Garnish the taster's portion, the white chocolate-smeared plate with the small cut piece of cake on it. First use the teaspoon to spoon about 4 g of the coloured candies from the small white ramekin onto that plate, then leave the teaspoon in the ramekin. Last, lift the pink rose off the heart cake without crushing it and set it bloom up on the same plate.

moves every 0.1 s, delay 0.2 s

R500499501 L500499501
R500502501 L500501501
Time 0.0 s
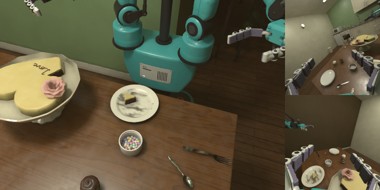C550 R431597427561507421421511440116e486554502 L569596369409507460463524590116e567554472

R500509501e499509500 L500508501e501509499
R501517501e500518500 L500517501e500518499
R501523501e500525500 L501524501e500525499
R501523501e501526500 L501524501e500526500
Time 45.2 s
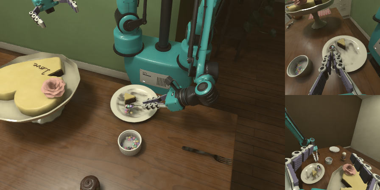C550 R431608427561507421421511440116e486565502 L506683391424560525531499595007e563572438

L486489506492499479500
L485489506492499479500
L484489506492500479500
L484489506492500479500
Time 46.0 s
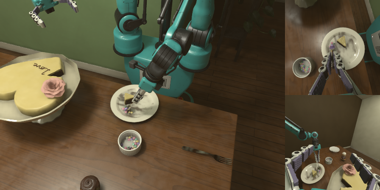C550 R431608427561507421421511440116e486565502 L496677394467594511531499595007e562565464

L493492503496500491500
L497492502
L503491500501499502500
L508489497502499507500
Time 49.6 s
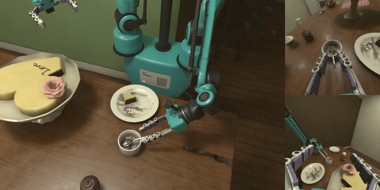C550 R431608427561507421421511440116e486565502 L505686358419558488486500599034e563576429

hold
hold
hold
hold
R500501498502501502500 L502493501
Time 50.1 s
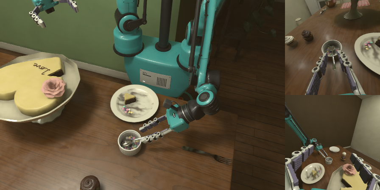C550 R431608427561507421421511440116e486565502 L505686358419558488486500599034e563576429

R499503494505501504500 L504487501
R497505490509502506500 L506480502
R496507486512502508500 L509476501500499500500
R495509482515503510500 L513472500500497499500
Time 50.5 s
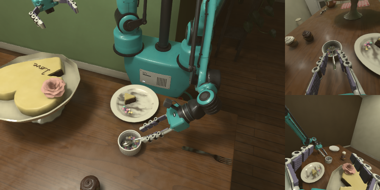C550 R431608426560510421420511441116e487565503 L506685358420558488486500599034e563575430

R494511480518504512500 L518470497501495499508
R493512479519504513500 L524471495502492498500
R493512478519504513500 L530474492504488496517
R493512478519504514500 L535478489505485495500
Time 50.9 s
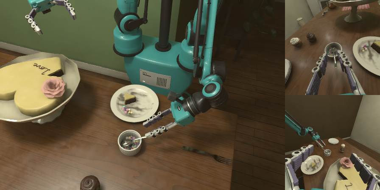C550 R429612420556529423417512445116e489565504 L510676358421559487483499599034e565571439

R492512478520505514500 L539481487506482494510
R493512478520505514500 L541483486506480494500
R492511478519505513500 L542484485506479493508
R492511478519504513500 L543484485506479493500
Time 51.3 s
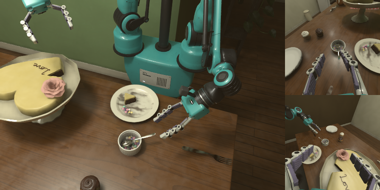C550 R426617412546555430414511451116e490565505 L521668355427565478467495594059e567568451

R492511478519504514500 L543484485507480493508
R493512477519504514500 L543484485507479493500
R493512478518504513500 L543484485507479493509
R494514479517504512500 L543484485506479492500
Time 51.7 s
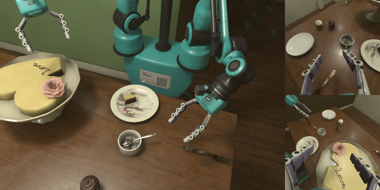C550 R423621404533576444410508457116e487565505 L536663349439572467445491583074e568566460

R495516481515504511500 L543484485506479492508
R497520482512503509500 L543485485506479492500
R499522484508502506500 L544484485507479493508
R501522488505501504500 L544484485507480493500
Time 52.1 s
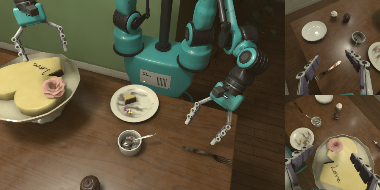C550 R421627396519590461407503462116e482565500 L551658344455580460425491566091e568565465

R502520491 L543484485506480493509
R502515495 L543484485506480492500
R501510497 L542484486506480492509
R501505499 L538486487506481493500
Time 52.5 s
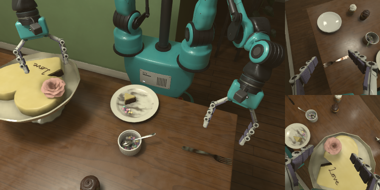C550 R421635391512594468407500464116e479565496 L566653339471587459411492545107e568565465

L534488489505483494500
L527490491504487495500
L521491493503490496500
L513494496502494497500
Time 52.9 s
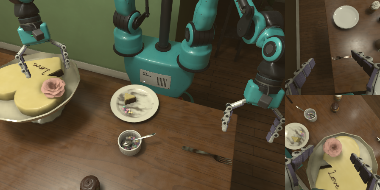C550 R422638390512594468407500464116e478565495 L580648334488591461403497524116e569566461

hold
hold
hold
hold
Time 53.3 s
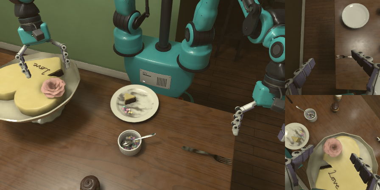C550 R422638390512594468407500464116e478565495 L585646332494593463401500515116e569566459

hold
hold
R500497502
L499498502
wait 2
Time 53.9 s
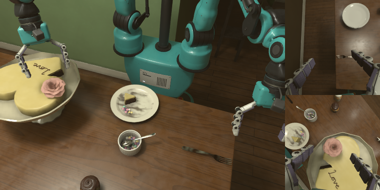C550 R422638390512594468407500464116e478565495 L585646332495593463401500515115e569566459

hold
R500503500
R499509499500500500490
R499515498
R499519498500500500488
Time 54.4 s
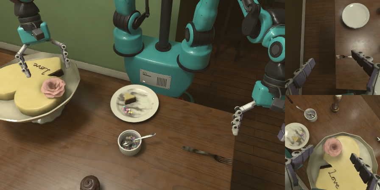C550 R422638390512594468407500464116e478565495 L585646333495593463401500515115e569566459

R499521497
R500521497
R500519496
R501516496
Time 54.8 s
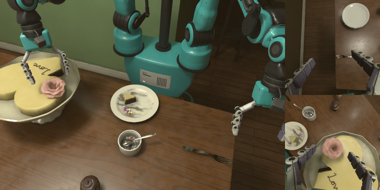C550 R421644389512594468407500464104e477566493 L585646333495593463401500515115e569566459

R502512497
R502510498
R501506499
R500503499
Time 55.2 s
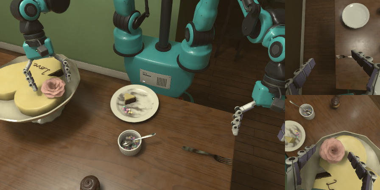C550 R421651387512594468407500464104e475566491 L585646333495593463401500515115e569566459

R500501500
hold
hold
hold
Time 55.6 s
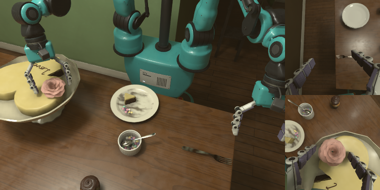C550 R422653386512594468407500464104e474566490 L585646333495593463401500515116e569566459

R500498501500500500477
hold
hold
hold
hold
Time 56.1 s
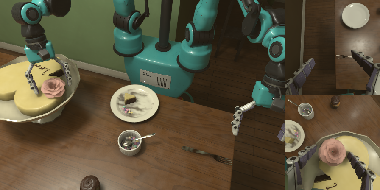C550 R422653386512594468407500464102e474566490 L585646333495593463401500515115e569566459

hold
hold
R500499501500500500497
hold
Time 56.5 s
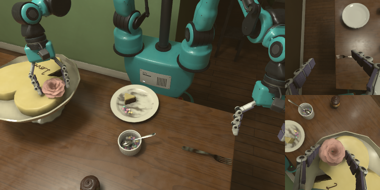C550 R422653387512594468407500464083e474566490 L585646333495593463401500515115e569566459

R499496501
R499492501
R499485501
R500479501
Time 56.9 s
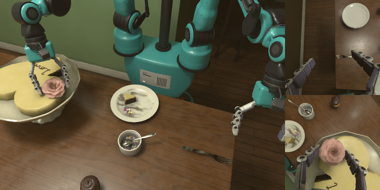C550 R422652387512594468407500464082e474566490 L585646333495593463401500515115e569566459

R501475501
R501476501
R500481501
R500487501
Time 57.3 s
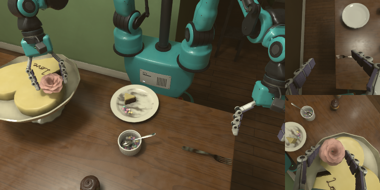C550 R422646387512594468407500464082e475566491 L585646333495593463401500515116e569566459

hold
R500496501
hold
hold
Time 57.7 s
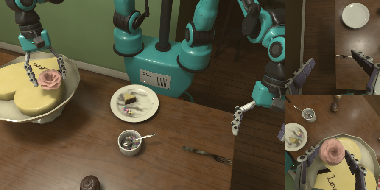C550 R422642387512594468407500464082e476566492 L585646333495593463401500515115e569566459

hold
R509499502500498500500
R520499504500496500500
R533499507500493500500
R543499509500491500500
R552500510500489500500
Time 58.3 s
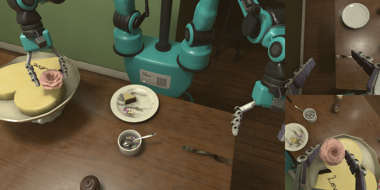C550 R424642387513594469407500462082e477565493 L585646333495593463401500515115e569566459

R560500511500488500500
R564502512500486499500
R565504513500486499500
R563509512500486499500
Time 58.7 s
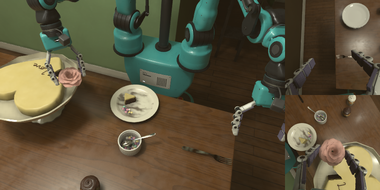C550 R441642390516594470413500451082e483565501 L585646333495593463401500515115e569566459

R561515512499487499500
R559523511499487499500
R556529511500488499500
R554535511500488499500
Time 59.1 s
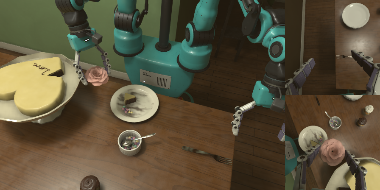C550 R463646394520594473422499438082e486565510 L585646333495593463401500515116e569566459

R552539511500489499500
R550541510500489499500
R547542510500490499500 L500498501
R541543508500491499500
